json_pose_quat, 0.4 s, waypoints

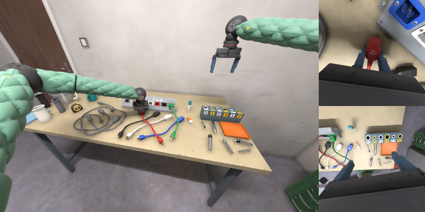R 800 -364 372, 0 0 -100, 0 -100 0, 110. L 847 153 17, 25 6 -97, 25 -97 0, 34. Camera 153 -1 542, 84 1 -55, 1 -100 0
{"right": {"position": [0.800, -0.364, 0.372], "rotation": [0.000, -1.000, 0.000, 0.001], "gripper": 0.110}, "left": {"position": [0.847, 0.153, 0.017], "rotation": [0.017, -0.984, -0.123, -0.130], "gripper": 0.034}}

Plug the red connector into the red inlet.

{"left": {"position": [0.847, 0.131, 0.076], "rotation": [0.014, -0.996, -0.065, -0.058], "gripper": 0.024}}
